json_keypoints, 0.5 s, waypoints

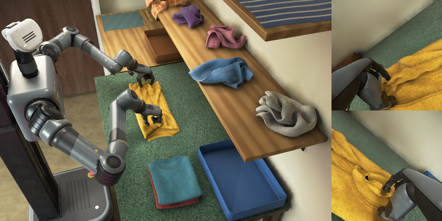R 515 -89 33, 2 0 -100, 100 -1 2, 25, tips 17 18 124, 26 74 125, 6 44 75, -13 40 67. L 559 218 30, 1 0 -100, -99 -15 -1, 24, tips 17 -19 124, 26 -74 125, 6 -44 75, -13 -40 66. Base. Camera 275 -1099 1070, 21 70 -68, 95 -30 -2
{"right": {"points": [511.7, -89.7, 153.0, 492.3, -89.0, 32.5, 536.8, -89.6, 33.5], "thumb": [16.7, 18.2, 123.7], "index": [26.0, 74.4, 125.2], "middle": [5.6, 44.2, 74.8], "ring": [-13.1, 40.3, 66.7]}, "left": {"points": [557.2, 217.5, 150.3, 537.1, 214.5, 30.0, 580.5, 221.0, 30.6], "thumb": [16.9, -18.6, 123.5], "index": [26.0, -73.8, 124.8], "middle": [5.6, -44.0, 75.0], "ring": [-13.1, -40.0, 66.4]}, "base": [0.0, 0.0, 0.000]}

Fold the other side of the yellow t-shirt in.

{"right": {"points": [471.0, -90.9, 155.8, 451.8, -90.7, 35.3, 496.2, -90.1, 36.4], "thumb": [16.6, 18.4, 123.7], "index": [25.4, 74.3, 125.2], "middle": [5.6, 44.2, 74.4], "ring": [-13.3, 40.1, 66.6]}, "left": {"points": [526.5, 222.4, 154.4, 506.3, 219.9, 34.1, 550.2, 225.2, 34.8], "thumb": [16.9, -18.2, 123.7], "index": [26.2, -74.2, 124.7], "middle": [5.6, -44.0, 75.1], "ring": [-13.3, -40.2, 65.7]}, "base": [0.1, 0.0, 0.000]}
